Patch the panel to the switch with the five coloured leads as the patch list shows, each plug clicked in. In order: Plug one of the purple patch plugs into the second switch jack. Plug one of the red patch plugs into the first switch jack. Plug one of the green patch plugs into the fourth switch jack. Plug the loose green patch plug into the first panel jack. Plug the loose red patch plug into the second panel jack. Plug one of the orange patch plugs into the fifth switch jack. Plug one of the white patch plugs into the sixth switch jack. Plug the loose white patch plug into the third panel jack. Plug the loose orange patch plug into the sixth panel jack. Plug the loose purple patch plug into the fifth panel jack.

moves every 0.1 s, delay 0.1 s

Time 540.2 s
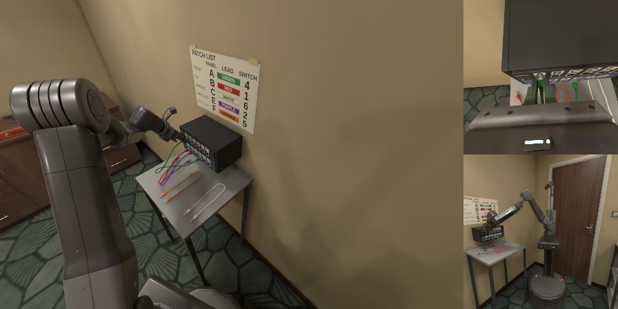C543 R445629424544579542570499429012e429534323 E433542

R500499500
R499499498
R499499498
hold
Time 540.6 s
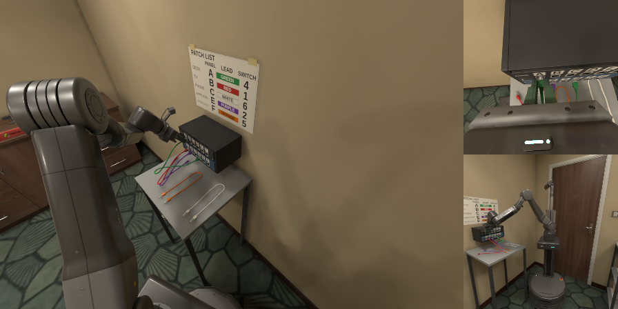C543 R444629423544579543570499429012e428534322 E433542

hold
R499499498501500500510
R499499498501500500509
hold
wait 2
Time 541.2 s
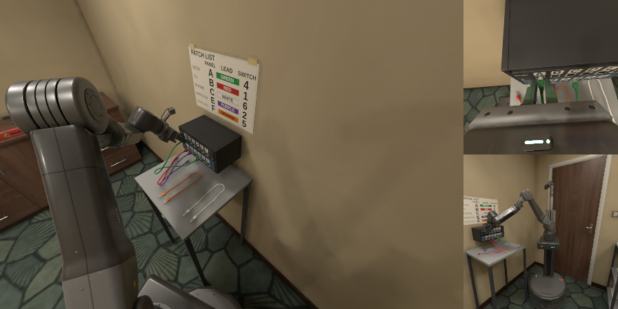C543 R444629423544579543570500429022e428534321 E433542

hold
R500497498
R498494497
R494489493500500500503
